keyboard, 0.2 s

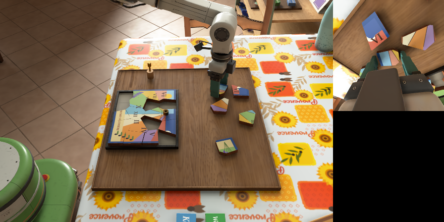R 149 730 908, 0 100 0, -48 0 -88, 67. Base. Camera 759, -3 68 74, 100 4 0

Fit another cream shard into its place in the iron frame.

> a1 x40
